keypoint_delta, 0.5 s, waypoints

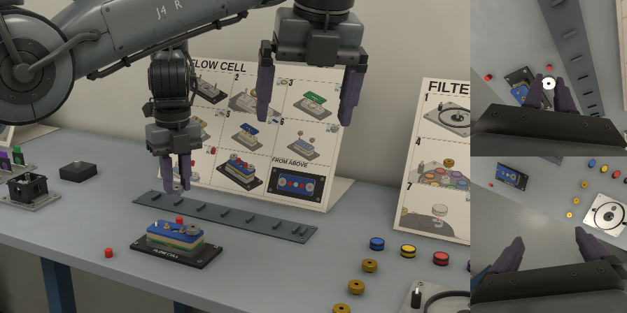R 81 200 675, -11 98 18, 99 10 7, 94. L -124 434 990, 0 100 0, 91 0 42, 24. Base. Camera 521, -1 36 93, 100 3 0

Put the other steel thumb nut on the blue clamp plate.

R500500500 L475502439462499521540500479 B500500500
